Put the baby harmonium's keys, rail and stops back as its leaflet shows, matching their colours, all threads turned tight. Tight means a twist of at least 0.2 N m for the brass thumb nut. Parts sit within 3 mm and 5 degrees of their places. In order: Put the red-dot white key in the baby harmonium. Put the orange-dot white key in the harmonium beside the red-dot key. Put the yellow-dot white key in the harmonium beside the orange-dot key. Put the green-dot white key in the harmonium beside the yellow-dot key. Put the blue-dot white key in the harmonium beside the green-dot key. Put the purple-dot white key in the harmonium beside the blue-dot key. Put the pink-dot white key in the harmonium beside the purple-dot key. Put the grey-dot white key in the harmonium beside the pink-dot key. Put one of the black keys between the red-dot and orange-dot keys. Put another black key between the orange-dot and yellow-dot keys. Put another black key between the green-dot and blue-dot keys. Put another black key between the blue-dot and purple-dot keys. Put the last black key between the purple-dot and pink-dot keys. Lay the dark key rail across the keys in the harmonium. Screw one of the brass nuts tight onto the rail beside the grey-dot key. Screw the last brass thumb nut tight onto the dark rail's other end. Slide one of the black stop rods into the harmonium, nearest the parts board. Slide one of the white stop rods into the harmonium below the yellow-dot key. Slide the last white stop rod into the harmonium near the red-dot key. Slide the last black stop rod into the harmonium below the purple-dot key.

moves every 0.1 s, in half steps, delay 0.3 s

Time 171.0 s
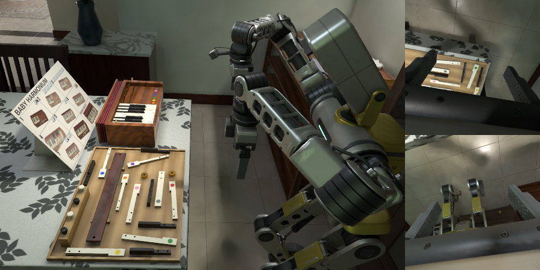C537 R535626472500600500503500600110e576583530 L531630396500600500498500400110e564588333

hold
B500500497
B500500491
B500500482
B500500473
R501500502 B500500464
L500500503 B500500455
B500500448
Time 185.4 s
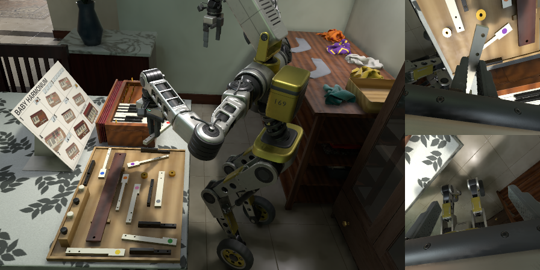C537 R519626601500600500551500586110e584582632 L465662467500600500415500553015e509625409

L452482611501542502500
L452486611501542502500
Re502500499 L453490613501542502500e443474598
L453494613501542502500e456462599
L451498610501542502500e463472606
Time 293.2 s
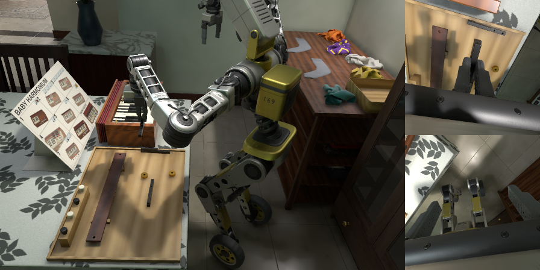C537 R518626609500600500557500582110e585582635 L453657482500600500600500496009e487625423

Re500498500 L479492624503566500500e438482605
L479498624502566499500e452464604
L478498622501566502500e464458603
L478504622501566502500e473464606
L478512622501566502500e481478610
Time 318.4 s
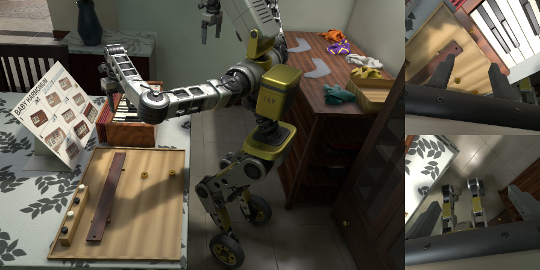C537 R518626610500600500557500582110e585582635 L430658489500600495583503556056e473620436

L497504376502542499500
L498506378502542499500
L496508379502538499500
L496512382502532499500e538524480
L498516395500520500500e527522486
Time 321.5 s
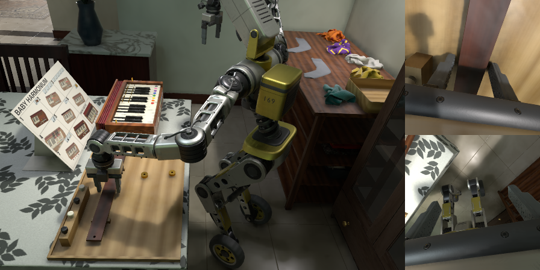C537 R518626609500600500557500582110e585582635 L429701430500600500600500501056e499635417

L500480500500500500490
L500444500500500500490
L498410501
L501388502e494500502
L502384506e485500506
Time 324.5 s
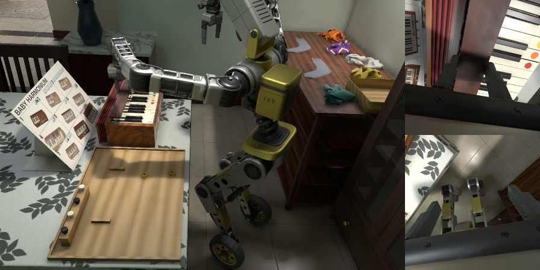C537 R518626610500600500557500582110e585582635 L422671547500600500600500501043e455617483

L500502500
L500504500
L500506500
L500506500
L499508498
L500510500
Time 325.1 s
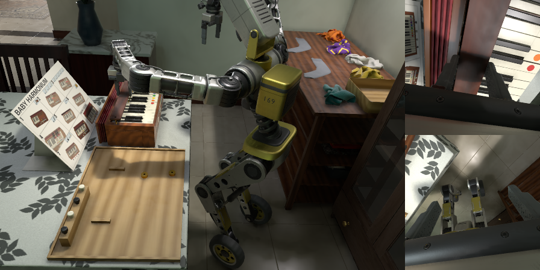C537 R518626609500600500557500582110e585582635 L422672547500600500600500501043e455618483

L500514500
L500518500
L500516500
L500512500
L500508500
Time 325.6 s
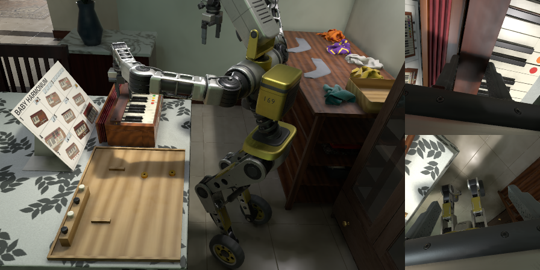C537 R518626609500600500557500582110e585582635 L422675547500600500600500501043e455619483

hold
hold
L500498500
L500498500502500499511
hold
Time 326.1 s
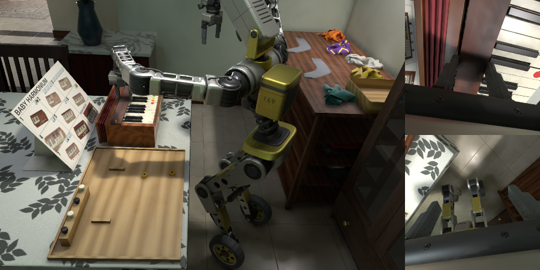C537 R518626609500600500557500582110e585582635 L422678547500600500600500501043e455620483

hold
hold
L500496500
L500468497
L503434493500494500500
L512412472500482500500
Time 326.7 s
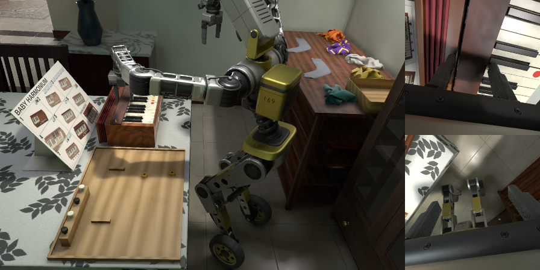C537 R518626609500600500557500582110e585582635 L422678547500600501600500501054e455620483

L518404447499466498482
L526420420499448498500
L534444401500434500500
L539468387498426501500e530494392
L541486383499422498500
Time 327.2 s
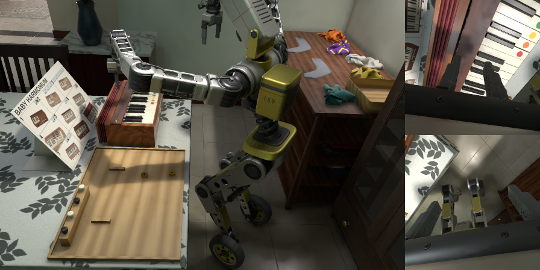C537 R518626610500600500557500582110e585582635 L425657539500600501598500520036e456613477

L541502383499422498500
L540514382499422498500
L541524383499422498500
L541530386499422498500
L539540387499422498500
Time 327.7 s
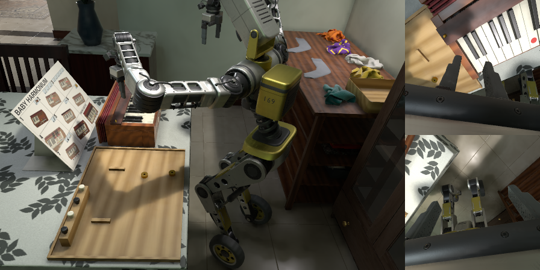C537 R518626610500600500557500582110e585582635 L436652508499600500561500579036e465614448

L536548390499422498500
L537556394499422498500
L536562400500424500500e596554448
L533572406500426500500e600538454
L529582414499430498500e594524466
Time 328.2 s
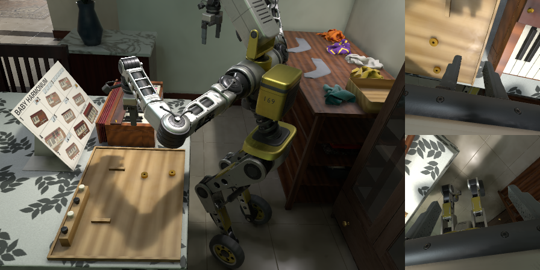C537 R518626609500600500557500582110e585582635 L447662477500600500491500600036e486627424

L526594427499444498500
L519600444500460500500
L511588467498478501500
L503568488498492501500e512508499
L502538496e503506500
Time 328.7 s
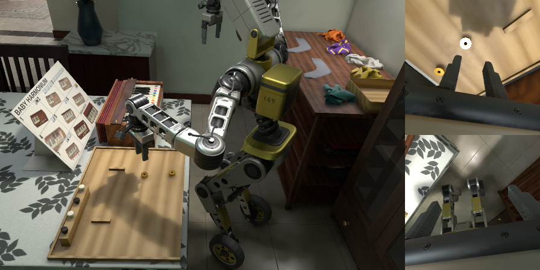C537 R518626609500600500557500582110e585582635 L456685454500600501434500575036e512637413

L500512500e500502500
hold
hold
L498514501
L500528503
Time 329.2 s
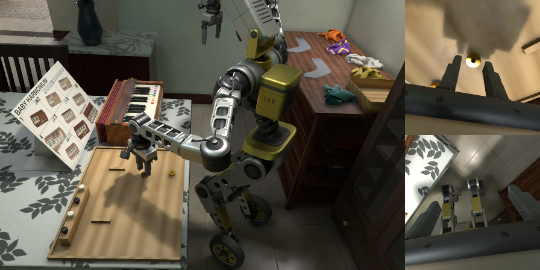C537 R518626610500600500557500582110e585582635 L457698451500600500429500570036e517638412

L500526503
L500516500
hold
L500502500
L500500500500500500464
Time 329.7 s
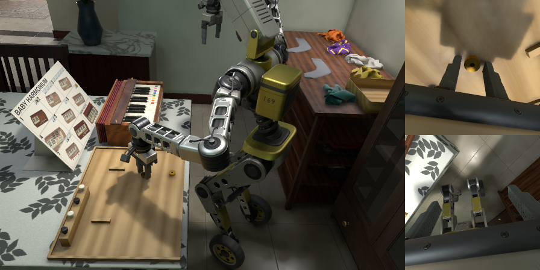C537 R518626609500600500557500582110e585582635 L456702452500600500429500570036e516638412

hold
hold
hold
L500496500
L500474500
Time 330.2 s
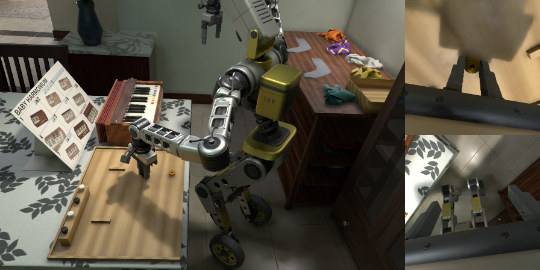C537 R518626609500600500557500582110e585582635 L456703452500600500429500570024e516637412

L501446502
L501422502e503504500
L500406500e498508501
L500402500e487488502
L500406500e483466500
L500422500e489464498
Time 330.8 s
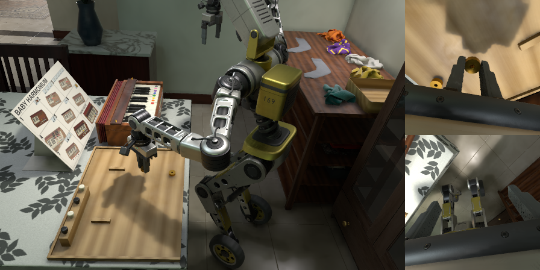C537 R518626610500600500557500582110e585582635 L457692452499600500429500570024e517638412

L500442500e490474500
L500468500e491486501
Le494498502
hold
hold
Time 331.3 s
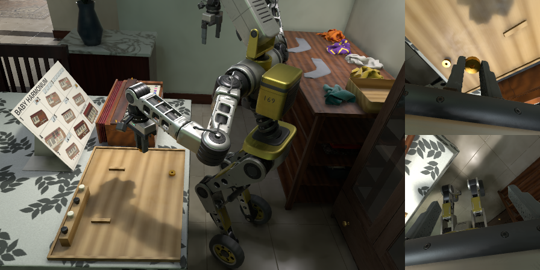C537 R518626609500600500557500582110e585582635 L457668452500600500429500570024e514631412

B500500499
B500500490
B500500474
R501500502 L500500503 B500500458
B500500445
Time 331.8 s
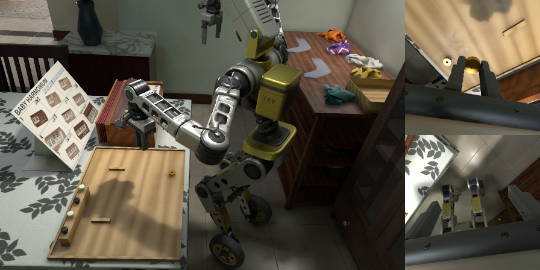C537 R519626610500600500558500581110e586582635 L456668453500600500430500571024e513631413

L500500503 B500500438
R503500500 B500500437
B500500443
R500500500 B500500454
B500500469
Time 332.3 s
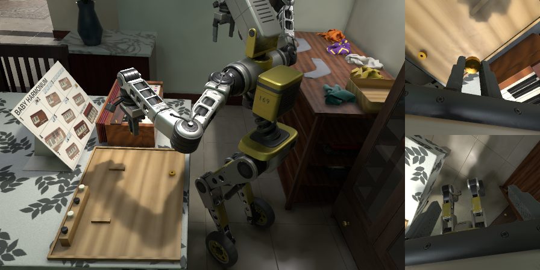C537 R536626618500600500572500569110e604582631 L445668476500600500444500583024e496631423

R497500500 L499500498 B500500486
L499500496
hold
hold
R500500500 L501498502
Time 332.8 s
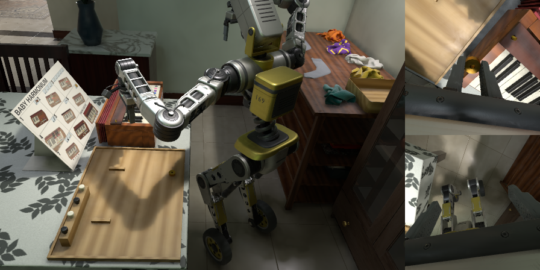C537 R548626622500600500580500560110e620582625 L440668492500600500455500589024e481631436

hold
hold
L494488529500498500500e477482512
L489474563500494500500e446474534
L486466589500486500500e422482556
L483460606500478500500
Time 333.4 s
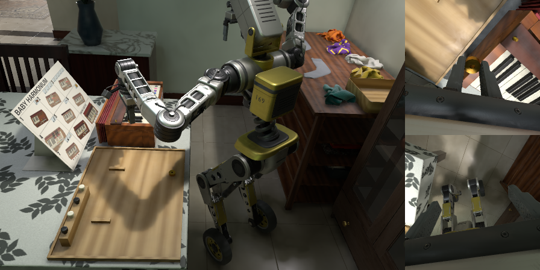C537 R548626622500600500580500560110e619582625 L440667492500600500454500589024e482631435

L481460613500470500500
L482460615500464500500
L483462616501460502500
L481464617501458502500e447480608
L480468619503458500500
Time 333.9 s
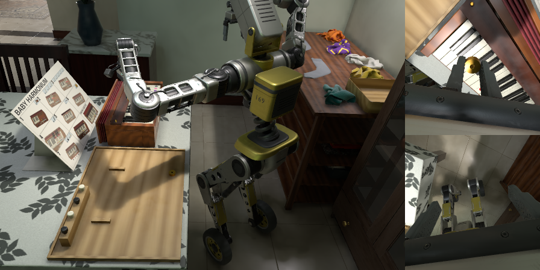C537 R548626622500600500580500560110e619582625 L435657519500600499438501578024e461626453

L480470619501460502500
L481476620500460500500e481470613
L481480620500460500500e494452611
L478486620501460502500e506450610
L478496620502460503500
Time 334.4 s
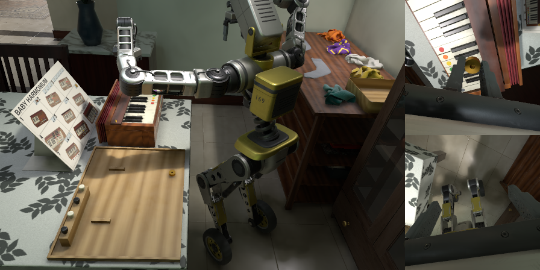C537 R548626622500600500580500560110e619582625 L429648552500600499413501548024e446621484

L479514617502464503500
L479532607501470502500
L483546579501478502500
L489556550501488502500
L493560525
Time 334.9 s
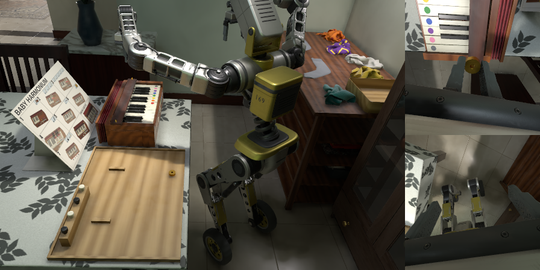C537 R548626622500600500580500560110e619582625 L424648585500600499401501514024e448611517

L494558509501498502500
L497538502
hold
hold
hold
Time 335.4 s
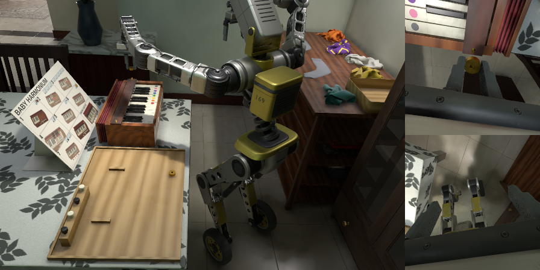C537 R548626622500600500580500560110e619582625 L422663595500600500400500505024e451617530

hold
hold
L499500498
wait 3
L499518498
L499536498
L500540500
L501532502
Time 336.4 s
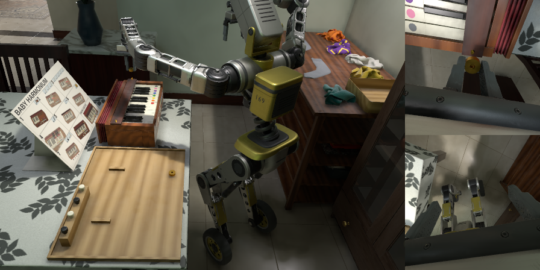C537 R548626622500600500580500560110e619582625 L422663595500600500400500505024e451618529

L500520500
L500510500
L500506500
L500508500
L500508500
